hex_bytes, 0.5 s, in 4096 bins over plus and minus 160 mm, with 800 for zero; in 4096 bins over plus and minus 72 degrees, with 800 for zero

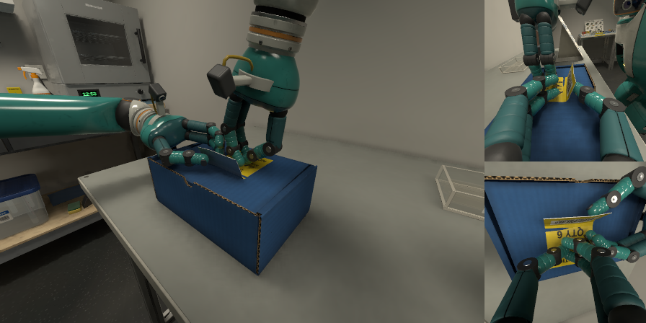R 6 113 272, -18 96 20, -75 -27 60, 0, tips 0 -2 143, 12 2 146, -12 4 145. L -53 108 275, 79 14 -60, -61 16 -77, 18, tips 0 18 145, 12 -18 146, -12 -16 147. Base. Head 51 24. Camera 1067, 0 41 91, 100 0 0

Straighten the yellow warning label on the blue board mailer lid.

800800800800800800FFF8008008008008008008008008008037C67FE800800800ED78007DE800800840801800825800800800800800800
